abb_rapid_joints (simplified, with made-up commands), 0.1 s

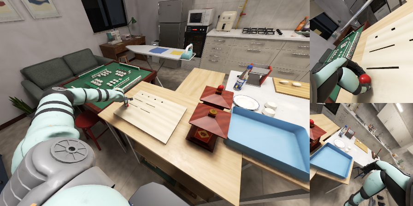R joints 93 103 -48 130 -129 120 -146, 379 -321 428, -1 0 -100, 92 -40 -1, 81, tips 13 -10 103, 18 89 104, 3 90 105. L joints 45 84 -70 80 62 -46 91, 484 591 43, 0 0 -100, -72 -69 0, 24, tips 13 -21 104, 18 -57 105, 4 -57 105. Torso joints 257. Base. Head 33 38. Camera 122 47 609, 59 43 -69, 54 -84 -6
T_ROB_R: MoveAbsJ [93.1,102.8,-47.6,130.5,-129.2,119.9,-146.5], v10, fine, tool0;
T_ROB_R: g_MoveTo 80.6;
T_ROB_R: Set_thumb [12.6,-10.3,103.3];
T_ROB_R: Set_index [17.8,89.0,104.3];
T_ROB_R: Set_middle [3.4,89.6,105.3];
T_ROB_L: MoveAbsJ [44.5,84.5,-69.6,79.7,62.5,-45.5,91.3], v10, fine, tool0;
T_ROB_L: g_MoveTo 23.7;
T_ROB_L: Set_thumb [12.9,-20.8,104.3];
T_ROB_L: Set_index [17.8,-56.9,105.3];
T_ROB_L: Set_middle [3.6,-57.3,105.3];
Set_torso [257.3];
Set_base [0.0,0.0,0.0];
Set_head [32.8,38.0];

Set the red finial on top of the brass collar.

T_ROB_R: MoveAbsJ [93.1,102.8,-47.5,130.5,-129.1,119.8,-146.5], v10, fine, tool0;
T_ROB_L: MoveAbsJ [44.8,85.3,-69.3,81.3,62.8,-46.7,92.0], v80, fine, tool0;
T_ROB_L: g_MoveTo 9.0;
T_ROB_L: Set_thumb [13.4,-30.0,102.3];
T_ROB_L: Set_index [17.8,-49.9,103.3];
T_ROB_L: Set_middle [3.7,-53.3,104.2];
Set_base [0.0,-0.1,0.0];
Set_head [32.7,37.9];
